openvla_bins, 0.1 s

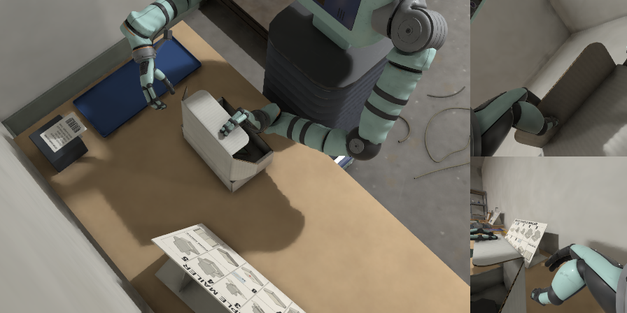R -186 -159 1366, 58 66 48, -35 74 -58, 44, tips 13 12 104, 17 68 105, 4 68 105. L -27 -64 1303, -73 57 -38, -9 46 88, 0, tips 14 -36 103, 18 -44 106, 4 -45 105. Base. Camera 2194, 1 -40 -92

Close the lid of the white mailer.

128 128 128 128 128 128 139 128 128 128 128 128 128 128 128 128 128 127 126 143 141 122 0 128 128 128 128 128 128 128 128 128 128 128 128
